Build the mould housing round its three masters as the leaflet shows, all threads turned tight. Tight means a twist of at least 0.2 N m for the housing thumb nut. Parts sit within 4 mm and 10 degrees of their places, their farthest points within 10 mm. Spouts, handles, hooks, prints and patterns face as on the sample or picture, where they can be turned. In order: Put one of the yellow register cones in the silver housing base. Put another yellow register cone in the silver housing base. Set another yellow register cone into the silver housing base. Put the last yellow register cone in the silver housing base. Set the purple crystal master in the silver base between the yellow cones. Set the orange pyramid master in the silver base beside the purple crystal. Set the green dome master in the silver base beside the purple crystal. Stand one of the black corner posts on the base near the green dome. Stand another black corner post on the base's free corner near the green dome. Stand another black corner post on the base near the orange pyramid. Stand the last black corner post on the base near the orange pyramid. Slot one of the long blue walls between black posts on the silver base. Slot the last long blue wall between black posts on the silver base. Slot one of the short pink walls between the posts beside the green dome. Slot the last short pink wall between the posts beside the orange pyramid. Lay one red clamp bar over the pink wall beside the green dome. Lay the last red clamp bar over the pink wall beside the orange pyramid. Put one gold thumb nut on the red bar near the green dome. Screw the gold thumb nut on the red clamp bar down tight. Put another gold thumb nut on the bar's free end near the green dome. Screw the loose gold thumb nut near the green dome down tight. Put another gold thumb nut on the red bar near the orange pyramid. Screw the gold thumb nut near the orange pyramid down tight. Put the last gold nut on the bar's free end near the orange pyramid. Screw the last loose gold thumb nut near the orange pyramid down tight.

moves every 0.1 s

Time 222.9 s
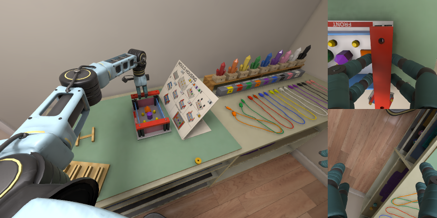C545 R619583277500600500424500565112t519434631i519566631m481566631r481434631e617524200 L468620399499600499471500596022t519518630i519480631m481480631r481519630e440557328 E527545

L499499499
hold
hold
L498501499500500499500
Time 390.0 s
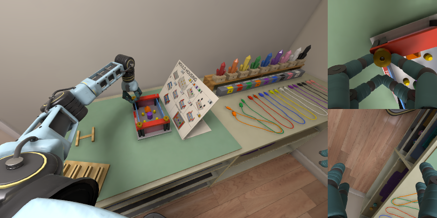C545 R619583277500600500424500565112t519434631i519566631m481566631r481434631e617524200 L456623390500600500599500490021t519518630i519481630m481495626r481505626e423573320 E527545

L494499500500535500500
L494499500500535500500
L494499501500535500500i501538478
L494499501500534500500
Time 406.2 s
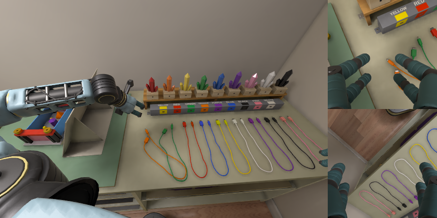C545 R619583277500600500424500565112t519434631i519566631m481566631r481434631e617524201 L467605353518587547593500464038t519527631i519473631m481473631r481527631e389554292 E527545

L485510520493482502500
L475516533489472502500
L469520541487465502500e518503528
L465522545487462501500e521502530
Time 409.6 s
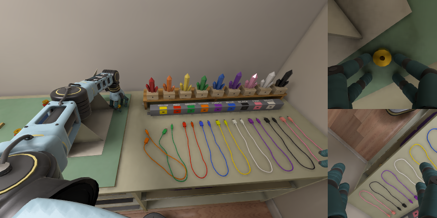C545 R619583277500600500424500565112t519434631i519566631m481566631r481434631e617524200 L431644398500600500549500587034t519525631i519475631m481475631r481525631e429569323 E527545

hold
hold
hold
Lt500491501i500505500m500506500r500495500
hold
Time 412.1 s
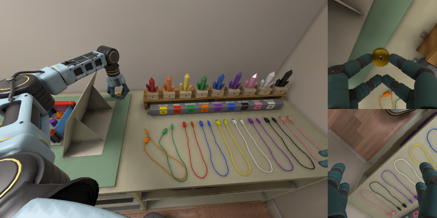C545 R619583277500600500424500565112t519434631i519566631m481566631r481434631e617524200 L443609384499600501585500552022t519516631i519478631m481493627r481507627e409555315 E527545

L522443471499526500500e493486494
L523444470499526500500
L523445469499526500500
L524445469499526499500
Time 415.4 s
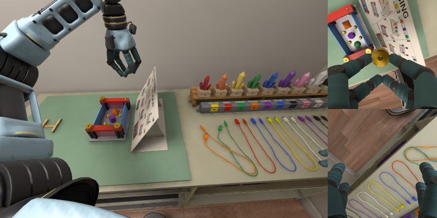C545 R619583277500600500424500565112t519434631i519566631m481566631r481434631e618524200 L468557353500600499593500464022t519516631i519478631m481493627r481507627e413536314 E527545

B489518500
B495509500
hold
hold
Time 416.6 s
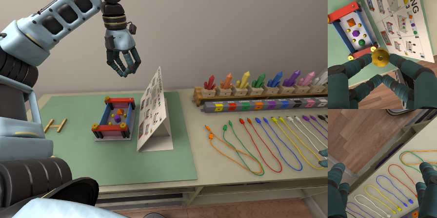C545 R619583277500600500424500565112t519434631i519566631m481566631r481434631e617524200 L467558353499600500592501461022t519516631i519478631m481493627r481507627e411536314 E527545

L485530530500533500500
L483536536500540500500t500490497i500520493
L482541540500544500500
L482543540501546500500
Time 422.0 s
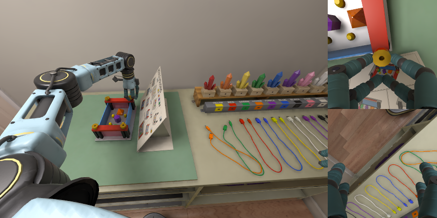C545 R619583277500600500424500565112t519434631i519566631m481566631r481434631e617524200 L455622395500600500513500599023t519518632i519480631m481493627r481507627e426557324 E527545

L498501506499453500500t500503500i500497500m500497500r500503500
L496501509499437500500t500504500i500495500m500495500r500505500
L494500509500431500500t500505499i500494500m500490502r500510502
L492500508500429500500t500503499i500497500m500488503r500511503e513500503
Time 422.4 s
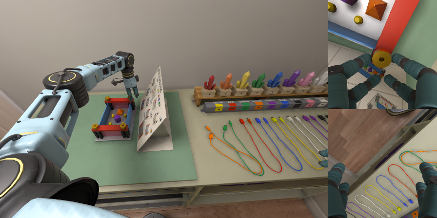C545 R619583277500600500424500565112t519434631i519566631m481566631r481434631e617524200 L455622398501600499458501591030t519522632i519476631m481490627r481510627e431558326 E527545

L490499506500429500500i500501500m500490503r500510503e510499502
L489499504500429501500t500499500i500503500m500493502r500507502e508499501
L488499501500429501500t500499500m500496501r500505501e502500500
L488499499500429501500m500497501e498499499
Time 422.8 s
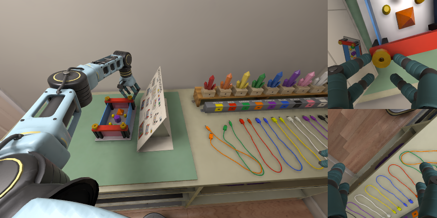C545 R619583277500600500424500565112t519434631i519566631m481566631r481434631e617524200 L451622400501600499401501516032t519524631i519476631m481478631r481522630e433558326 E527545

L488499496500429500500
L489499494500429500500
L490499491500429500500
L492499489500428500500
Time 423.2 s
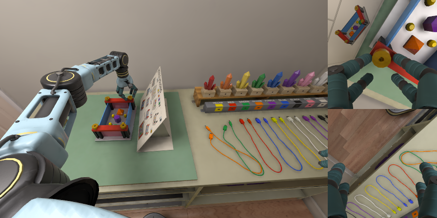C545 R619583277500600500424500565112t519434631i519566631m481566631r481434631e617524200 L447622399500600500425500434031t519524631i519476631m481477631r481523631e428557325 E527545

L494500487500428500500e483496495
L496500487499429500500
L499499487499429500500
L502499487499429500500
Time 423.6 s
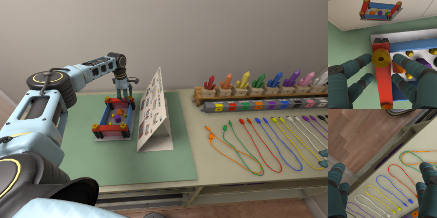C545 R619583277500600500424500565112t519434631i519566631m481566631r481434631e617524200 L445622395500600499503499400031t519524631i519476631m481477631r481523631e422556323 E527545

L505499488500429500500
L506499489500428500500e493497497
L509499490500428500500e497497500
L510499493500428500500e500497500
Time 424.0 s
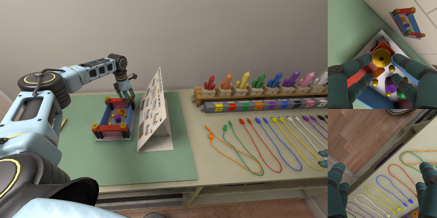C545 R619583277500600500424500565112t519434631i519566631m481566631r481434631e617524200 L448622391500600500579499439031t519524631i519476631m481477631r481523631e419556321 E527545

L512499495500429500500e503498502
L512499498500429500500e507499504
L512499500499429500500e510499505
L510499503499429500500e513500506
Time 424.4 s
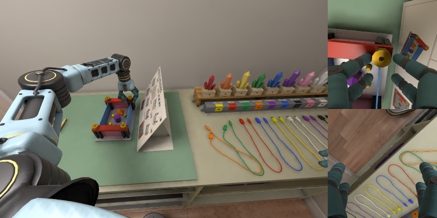C545 R619583277500600500424500565112t519434631i519566631m481566631r481434631e617524200 L452622391501600500597499522031t519524631i519476631m481477631r481523631e420555322 E527545

L509499505500433500500
L506499504500453501500
hold
L500499500500493500500
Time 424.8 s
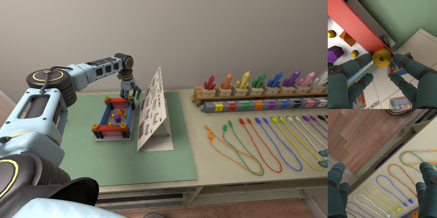C545 R619583277500600500424500565112t519434631i519566631m481566631r481434631e617524200 L454622392501600499567500574031t519524631i519476631m481477631r481523631e423555323 E527545

hold
hold
L500500498500501500500t500495500i500505500m500505500r500496500
L499500498500506500500
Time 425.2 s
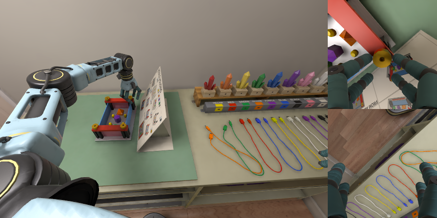C545 R619583277500600500424500565112t519434631i519566631m481566631r481434631e617524200 L454622393501600499565500576031t519523631i519476631m481477631r481523631e423555323 E527545

L497499496500524500500t500495500i500505500m500505500
L494499494501544500500t500499500i500503499m500503499
L491500494501559500500t500495498i500510497m500508497r500493498
L489500495500566500500t500491497i500516494m500513495r500487496e493498497
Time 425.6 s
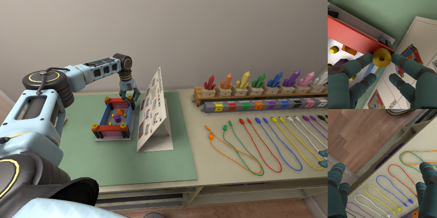C545 R619583277500600500424500565112t519434631i519566631m481566631r481434631e617524200 L453622391500600500587500549026t519520631i519479631m481482631r481519631e421556322 E527545

L489499498500567500500t500490496i500517494m500513495r500487495
L489499501500568500500t500488496i500518494m500510496r500489496
L489499503500568500500r500494498
L490499505500568500500r500497499
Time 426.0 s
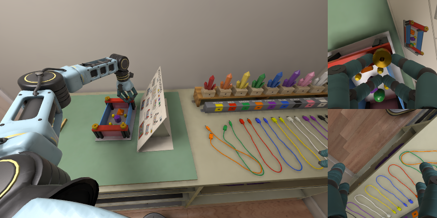C545 R619583277500600500424500565112t519434631i519566631m481566631r481434631e617524200 L449622391500600499591500459023t519519630i519480631m481494626r481507627e419556322 E527545

L492499507500568500500t500490497i500517494m500503499
L494499508500568500500e509500505
L496499509500567500500i500516495m500501500r500499500e512499506
L498498510500567500500t500491497i500515495
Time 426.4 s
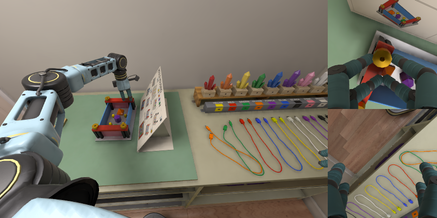C545 R619583277500600500424500565112t519434631i519566631m481566631r481434631e617524200 L446622394500600500541500409023t519519631i519480631m481494627r481507627e421556322 E527545

L501498510500568500500i500514495r500500501
L503498510501568500500t500492498m500500501
L505499509500568500500i500513496r500501500
L508499507500568500500m500499500
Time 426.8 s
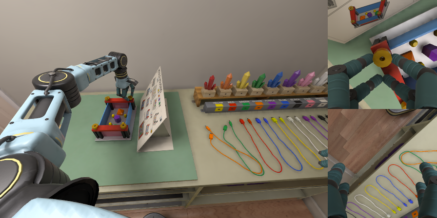C545 R619583277500600500424500565112t519434631i519566631m481566631r481434631e617524200 L446622397500600500460500408023t519519631i519480631m481493628r481508628e426557324 E527545

L509499505500568500500t500493498i500511497m500498500r500502500e518500507
L510499503500568500500t500494498i500510497m500497501r500503501
L511498501500568500500i500510497m500497501r500503501
L511498499500568500500i500511497m500499501r500501501
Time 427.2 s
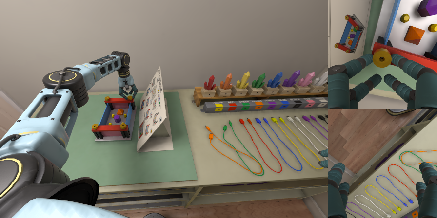C545 R619583277500600500424500565112t519434631i519566631m481566631r481434631e617524200 L449622400500600500402500479024t519519631i519479631m481491628r481511628e431557325 E527545

L512498497500568500500t500493498i500512496m500501500r500499500
L511499494500567500500t500492498i500514496m500503499r500498499
L509499492500567500500i500513496m500502499e499498500
L508498490500568500500i500512496m500501499
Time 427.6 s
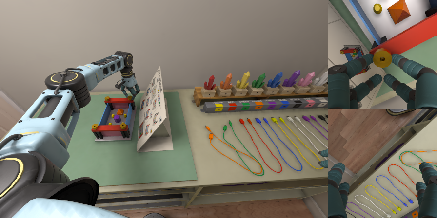C545 R619583277500600500424500565112t519434631i519566631m481566631r481434631e617524200 L453622399500600500419500558024t519520631i519480631m481492628r481510628e431558325 E527545

L506499489500568501500t500493498i500511496m500499500r500501500
L504499488500568501500i500510497m500498501r500502501
L501499487500568500500t500494498i500509497m500497501
L499498487499564500500i500510497m500498501e490498497
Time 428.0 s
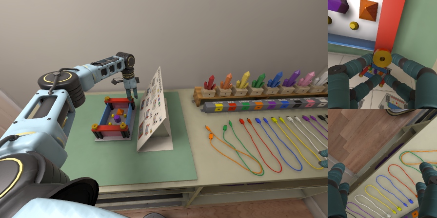C545 R619583277500600500424500565112t519434631i519566631m481566631r481434631e617524200 L455622396500600501489499599024t519520631i519480631m481491628r481511628e427557324 E527545

L498498491500544500500
L498498495500522500500t500492498i500511497m500501500r500499500
Li500511496m500502499r500499499
hold
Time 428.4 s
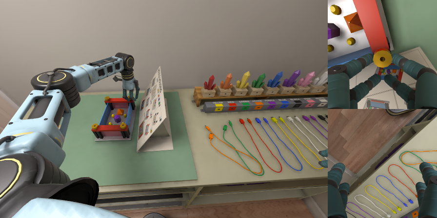C545 R619583277500600500424500565112t519434631i519566631m481566631r481434631e617524200 L455622394500600500528500596024t519520631i519480631m481491628r481511628e425557324 E527545

Lm500501500
Lt500495498i500508497m500499500r500501500
L499499499500498500500t500498499i500503499m500499500
L499499499500494501500t500501500i500499500
L500498502500476501500t500503500i500497500m500497500r500503500
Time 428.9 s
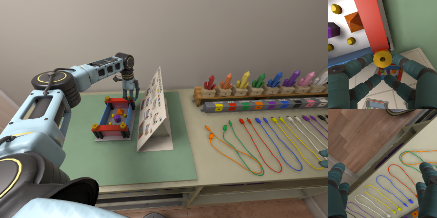C545 R619583277500600500424500565112t519434631i519566631m481566631r481434631e617524200 L455622394500600500526500596026t519521631i519479631m481491628r481511628e425557324 E527545

L499498506500455500500t500504500i500495500m500495501r500505501
L498498509500440500500i500496500
L497499509500434500500t500501500i500499500m500492501r500506501
L495499508500433500500t500499500m500492502r500507502e515500506
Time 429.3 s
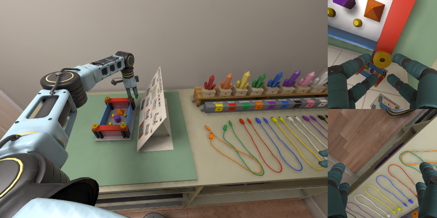C545 R619583277500600500424500565112t519434631i519566631m481566631r481434631e617524200 L454622398500600500454500589033t519525631i519475631m481484629r481517629e429558325 E527545

L494500507500433500500m500492502r500507502e514498504
L492499506501433501500
L490499504501432501500m500496501r500503501
L489499502501432501500
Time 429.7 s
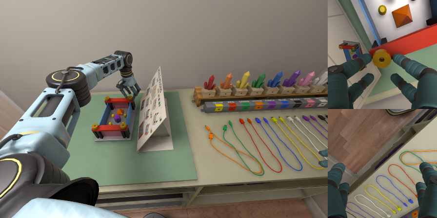C545 R619583277500600500424500565112t519434631i519566631m481566631r481434631e617524200 L451622400499600500403499526032t519524631i519476631m481478631r481522631e432557326 E527545

L489499499501432500500r500502500
L489499497500433500500r500501500
L489499495500433500500e493498497
L490499493500433500500e490496496
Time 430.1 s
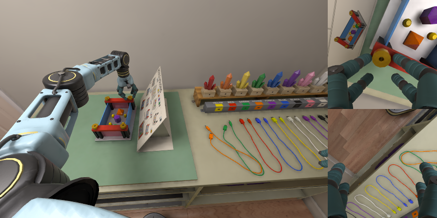C545 R619583277500600500424500565112t519434631i519566631m481566631r481434631e617525200 L447622399499600500416499446032t519524631i519476631m481477631r481523631e430558326 E527545

L492499491501432500500
L493499489501432500500
L495499488501432500500
L498499488500432499500
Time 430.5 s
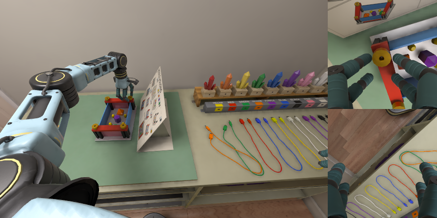C545 R619583277500600500424500565112t519434631i519566631m481566631r481434631e617524200 L445622397499600500474500404032t519524631i519476631m481477631r481523631e424557323 E527545

L500500488500432499500e489497496
L502500488500433500500e491495496
L504499489500433500500
L507498490500432500500
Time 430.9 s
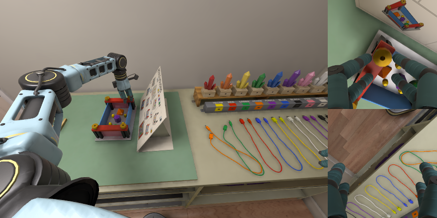C545 R619583277500600500424500565112t519434631i519566631m481566631r481434631e617524200 L446622393500600500554500416032t519524631i519476631m481477631r481523631e420555322 E527545

L508499491500432500500
L509499493500432500500
L510500496501432500500e503497503
L511500498501432500500
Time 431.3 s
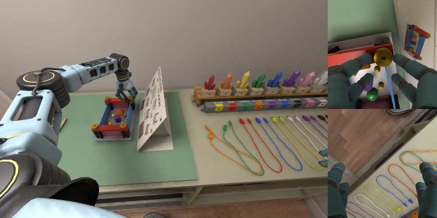C545 R619583277500600500424500565112t519434631i519566631m481566631r481434631e617524200 L450622391500600500600500494032t519524631i519476631m481477631r481523631e419555321 E527545

L511499500501433500500
L510499502500433500500
L509499504500436500500
L506499503500455500500
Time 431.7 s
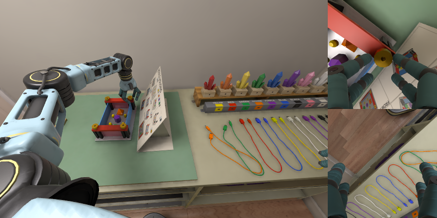C545 R619583277500600500424500565112t519434631i519566631m481566631r481434631e617524200 L453622392500600500574500568032t519524631i519476631m481477631r481523631e422555323 E527545

hold
hold
hold
hold
Lt500495500i500505500m500505500r500496500
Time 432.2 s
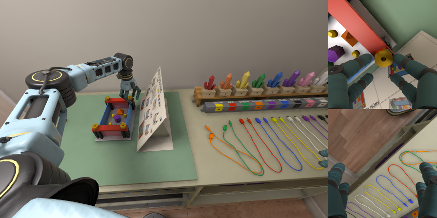C545 R619583277500600500424500565112t519434631i519566631m481566631r481434631e617524200 L454622392500600500566501575032t519524631i519476631m481477631r481523631e423555323 E527545

L499500499500505500500
L497500496500524500500t500499500i500505500r500496500
L494499494500545500500t500497499i500503499m500502499r500498500e494498498
L491499494500560500500t500493498i500509497m500507498r500493498e492497496
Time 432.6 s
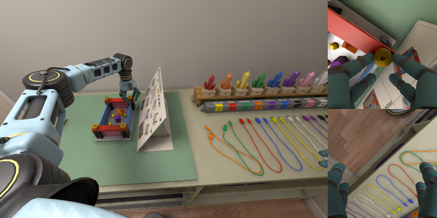C545 R619583277500600500424500565112t519434631i519566631m481566631r481434631e617524200 L452622391499600500587501548025t519521631i519480631m481482631r481519631e421555322 E527545

L489499496500565500500t500489496i500514494m500513495r500488495e494498497
L489499498500567500500t500488496i500515494m500513495r500487495e494499496
L489499500500567500500t500487496i500516494m500511496r500490496
L489499502500568500500t500488496m500506498
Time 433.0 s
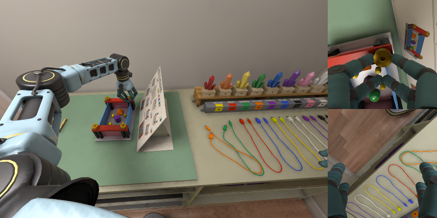C545 R619583277500600500424500565112t519434631i519566631m481566631r481434631e617524200 L449622391500600500595501469023t519520631i519481631m481494626r481507626e419555321 E527545

L490499504500568500500m500503499r500497499
L491499506500568500500m500502499
L493499507500568500500
L495499508500568500500t499490497i500515495m500501500r500498500e510500504
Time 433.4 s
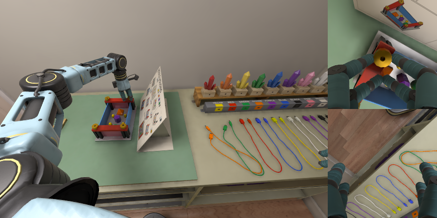C545 R619583277500600500424500565112t519434631i519566631m481566631r481434631e617524200 L446622394500600500540500409023t519519631i519481631m481494627r481507627e420556321 E527545

L497499509500568500500r500499500e514500506
L500499510500568500500i500515495e517500506
L502499509500568500500t500491498i500514496m500501500
L504499509500568500500t500492498i500513496m500499500r500501500
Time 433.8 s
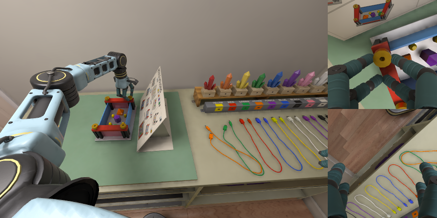C545 R619583277500600500424500565112t519434631i519566631m481566631r481434631e617524200 L446622397501600500459500409023t519519631i519480631m481493627r481508627e424556324 E527545

L506499507501568501500i500512496
L508499506501568501500t500494498i500511497m500497501r500503501
L509499504500568500500i500509497m500496501r500504501
L510499502500568500500t500495498e516501506
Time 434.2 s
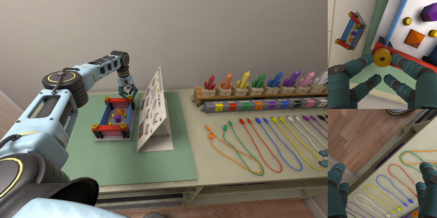C545 R619583277500600500424500565112t519434631i519566631m481566631r481434631e617524200 L448622400500600500409500459023t519519631i519480631m481491628r481510628e430558325 E527545

L511499500500568500500m500498501r500502501e513499504
L511499497501568501500t500493498i500513496m500502500r500498500e505498502
L510499495500568501500t500490497i500517494m500506498r500494498
L509499493500568500500t500489497i500517494m500507497r500493498
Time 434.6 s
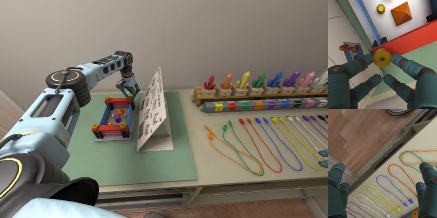C545 R619583277500600500424500565112t519434631i519566631m481566631r481434631e617524200 L452622400500600500409500541023t519519631i519480631m481491628r481510628e432557326 E527545

L508499491500568500500r500495498
L506499490500567500500t500491497i500514495m500501499r500499499
L504499488500567500500t500492498i500512496m500499501r500502501e490497497
L502499488500568500500t500494498i500510497m500497501r500503501
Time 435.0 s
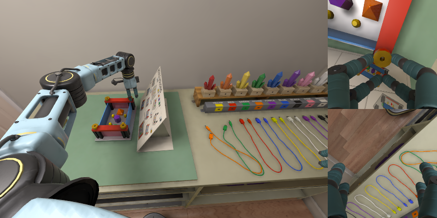C545 R619583277500600500424500565112t519434631i519566631m481566631r481434631e617524200 L455622397500600500469500595023t519519631i519481631m481493627r481508627e429558325 E527545

L500499488500564500500m500496501r500504501
L499499491500545500500t500494498i500509497m500496501r500504501
Lr500502501
Lt500492498i500512496m500502500r500498500
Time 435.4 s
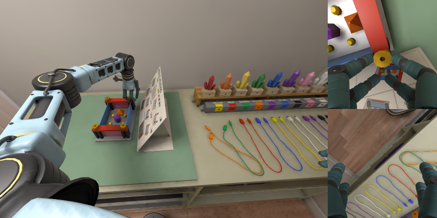C545 R619583277500600500424500565112t519434631i519566631m481566631r481434631e617524200 L455622394500600500529500596023t519520631i519481631m481489628r481512628e425557324 E527545

Lt500490497i500515495m500506498r500494498
hold
Lt500493498i500512496m500503499r500497499
L499499499500499500500t500498500i500504499m500498501r500502501
L499499500500495500500t500501500i500499500m500496501r500504501
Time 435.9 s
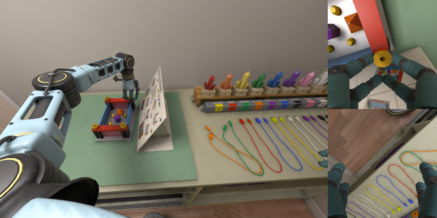C545 R619583277500600500424500565112t519434631i519566631m481566631r481434631e617524200 L455622394500600500528500596024t519520631i519481631m481493627r481508627e425557324 E527545

L500500503500476500500t500503500i500496500m500494501r500506501
L500500506500455500500t500504500i500496500m500494501r500506501
L499500508500440500500e515500505
L498499509500435500500t500501500i500499500m500493501r500506501e517499506
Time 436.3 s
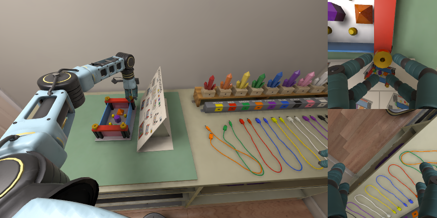C545 R619583277500600500424500565112t519434631i519566631m481566631r481434631e617524200 L455622396500600500484500599031t519524631i519477631m481487629r481514629e428558325 E527545

L495498509501433500500m500492502r500507502e515498506
L493498508501433500500m500492502r500507502
L492499506500433500500
L490500503500433500500m500496501r500504501
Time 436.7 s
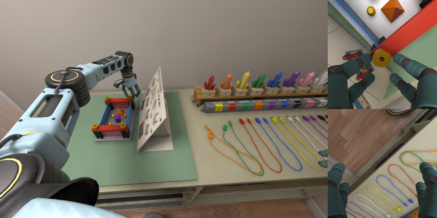C545 R619583277500600500424500565112t519434631i519566631m481566631r481434631e617524200 L453622400500600500417500555032t519524631i519476631m481479630r481521631e432557326 E527545

L489500501500432500500
L489499499500432500500
L489499497500432500500
L489499495500433500500e491497497
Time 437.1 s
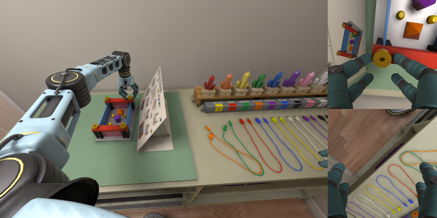C545 R619583277500600500424500565112t519434631i519566631m481566631r481434631e617524200 L449622400500600500403500475032t519524631i519476631m481477631r481523631e431558326 E527545

L490499493500433500500e489496497
L492499491500432500500e486496495
L493499490500432500500e486497495
L495499489500432500500e486498495
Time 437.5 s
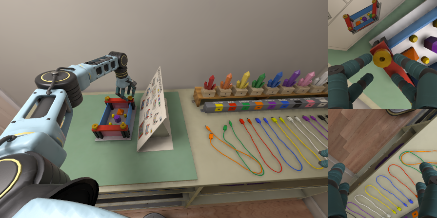C545 R619583277500600500424500565112t519434631i519566631m481566631r481434631e617524200 L446622398500600500454500411032t519524631i519476631m481477631r481523631e426556324 E527545

L498499488500433500500e487498495
L500499487500432500500e488497496
L502499488500432500500
L504499489500432500500
